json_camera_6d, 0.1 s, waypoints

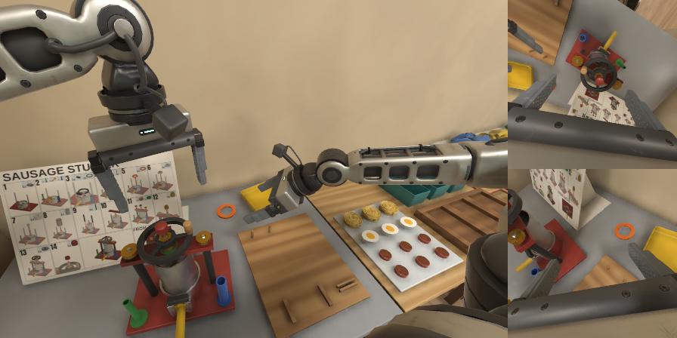R 8 84 520, -72 42 55, 30 -54 79, 110. L -142 31 321, 0 83 56, -84 31 -45, 110. Base. Head -33 34. Camera 557, 0 -83 -56
{"right": {"position": [0.008, 0.084, 0.520], "rotation": [-0.632, -0.730, -0.259, 0.296, -0.537, 0.790], "gripper": 0.110}, "left": {"position": [-0.142, 0.031, 0.321], "rotation": [0.540, 0.475, -0.695, -0.842, 0.306, -0.445], "gripper": 0.110}, "base": [0.000, 0.000, 0.000], "head": [-0.570, 0.600]}

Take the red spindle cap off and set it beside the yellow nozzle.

{"right": {"position": [0.010, 0.083, 0.519], "rotation": [-0.631, -0.731, -0.260, 0.296, -0.537, 0.790], "gripper": 0.110}, "left": {"position": [-0.141, 0.031, 0.321], "rotation": [0.540, 0.476, -0.695, -0.842, 0.304, -0.446], "gripper": 0.110}, "base": [0.009, 0.001, 0.101], "head": [-0.570, 0.600]}
